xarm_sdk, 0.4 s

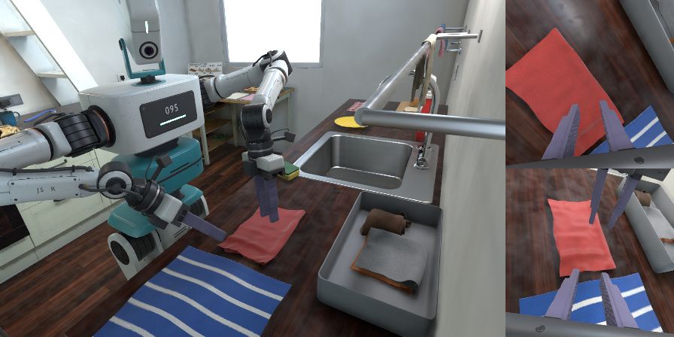R 411 -158 1000, 40 56 -73, 91 -32 25, 36. L 479 -18 990, 15 -9 -98, 89 -43 18, 35. Base. Camera 823 -566 1444, -52 73 -44, 83 55 -6
right.set_servo_cartesian([411.1, -157.9, 1000.4, 161.1, -39.6, 82.7])
right.set_gripper_position(238)
left.set_servo_cartesian([479.3, -17.6, 989.8, 169.8, 0.8, 64.3])
left.set_gripper_position(231)
base.move(0.0, 0.0, 0.0)

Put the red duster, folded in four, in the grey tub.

right.set_servo_cartesian([402.2, -165.6, 1001.8, 170.5, -51.7, 72.1])
right.set_gripper_position(258)
left.set_servo_cartesian([504.9, -73.7, 984.8, 176.1, -0.4, 53.9])
left.set_gripper_position(258)
base.move(-0.1, -0.1, 0.0)
